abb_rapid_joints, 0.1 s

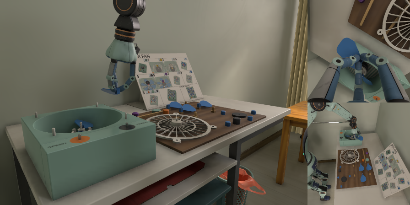R joints -26 38 90 -8 33 -145, 555 268 157, 25 8 -96, -97 6 -25, 5, tips 0 -6 145, 11 6 146, -12 6 147. Torso joints 305. Base. Camera -43 606 255, 75 -62 -22, -64 -77 -2
MoveAbsJ [-26.4,37.5,89.6,-8.4,32.8,-145.0], vmax, fine, tool0;
g_MoveTo 5.2;
Set_thumb [0.0,-5.9,145.3];
Set_index [11.0,5.8,145.7];
Set_middle [-12.0,5.9,146.5];
Set_torso [305.3];
Set_base [0.0,0.0,0.0];

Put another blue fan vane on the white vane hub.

MoveAbsJ [-31.4,38.4,88.9,-8.1,29.0,-152.8], vmax, fine, tool0;
g_MoveTo 0.0;
Set_thumb [0.0,3.7,139.6];
Set_index [-5.8,-1.1,135.9];
Set_middle [6.9,-2.2,135.6];
Set_base [0.0,0.2,0.0];
